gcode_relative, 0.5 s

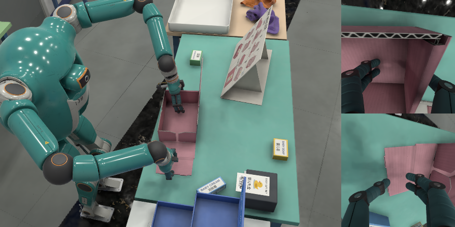R 554 -201 44, 9 38 -92, -12 92 37, 33, tips 0 -26 145, 12 24 147, -12 24 146. L 530 155 22, 24 -1 -97, -4 100 -2, 79, tips 0 49 145, 12 -46 147, -12 -47 147. Base. Camera 750 -878 1139, -17 64 -75, 98 19 -6

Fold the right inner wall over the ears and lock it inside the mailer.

T1 G91 G1 X0.3 Y0.2 Z-10.2 A0.0 B0.0 C0.0 S32.6
T2 G91 G1 X0.0 Y0.0 Z0.0 A0.0 B0.0 C0.0 S86.0
T2 M100 (index) 0.0 -2.3 -1.1
